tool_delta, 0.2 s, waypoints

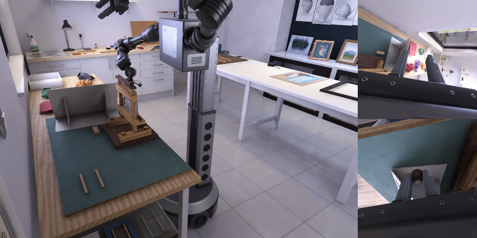R -379 622 1587, -22 95 -21, 58 -5 -82, 23. L -309 20 1022, -81 51 30, -28 -78 56, 38. Base. Camera 736, 1 43 90, 100 -1 0

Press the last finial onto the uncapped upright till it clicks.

R483498435486508490477 L500500500 B500500500
